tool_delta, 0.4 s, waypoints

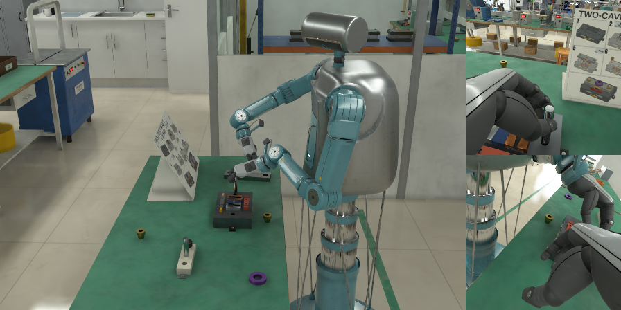R 92 880 2029, 34 94 -1, -6 1 -100, 34, tips 15 13 124, 15 80 126, 6 43 74. L 0 862 1889, -35 71 62, 88 2 47, 9, tips 14 -34 124, 23 -58 125, 5 -58 125. Base. Camera 983, 0 38 93, 100 1 0

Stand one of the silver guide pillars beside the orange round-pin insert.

R500500500500500500501t500500500i500501500m500500500 L488500512500500500491t500483494i499507498m500510495 B500500500
